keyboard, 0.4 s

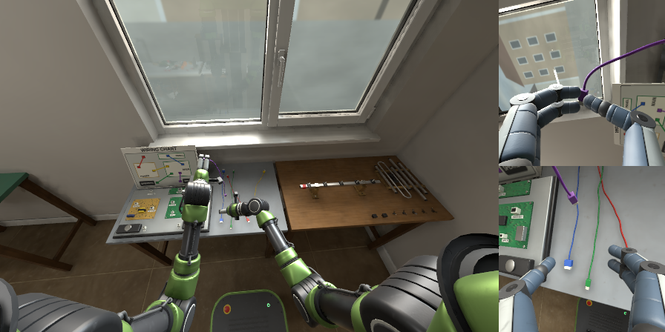R -101 820 417, -33 85 41, 93 24 26, 78, tips 0 -49 146, 12 47 147, -12 46 147. L -197 521 509, -7 0 100, -26 97 -2, 3, tips 0 11 130, 12 -10 131, -12 -9 130. Base. Camera 1668, 0 74 67, 100 0 0

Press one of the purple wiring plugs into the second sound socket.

R> a22 f1 w4 i9 e7 j7 x35 thumb 0 15 0 index 0 -14 0 middle 0 -14 0 L> x3
